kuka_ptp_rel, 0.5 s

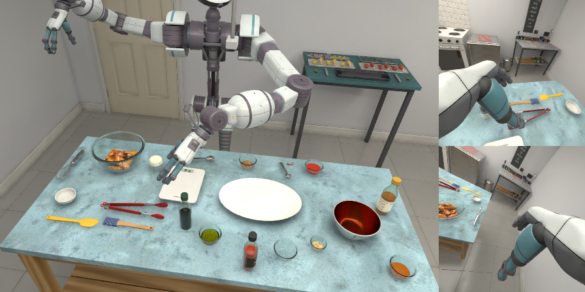R joints 111 131 -67 116 94 -86 5, 193 -739 449, 1 0 -100, 94 -34 1, 119, tips 21 -14 152, 30 130 154, 6 130 155. L joints 88 28 -82 84 67 -42 73, 831 -99 257, -4 -64 -76, -100 4 1, 104, tips 22 4 153, 30 -120 155, 6 -121 154. Torso joints 561. Base. Camera 1730 137 1060, -79 -4 -61, -7 100 3

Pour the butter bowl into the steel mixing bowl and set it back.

R: PTP_REL {A1 0.07, A2 0.11, A3 -0.04, A4 -0.09, A5 0.06, A6 0.02, A7 -0.18}
L: PTP_REL {A1 0.04, A2 0.02, A3 -0.01, A4 0.20, A5 -0.20, A6 -0.08, A7 0.24}
L: GRIP(103.0)
SET_base({forward 67.6, left 66.3, turn_left 3.23})
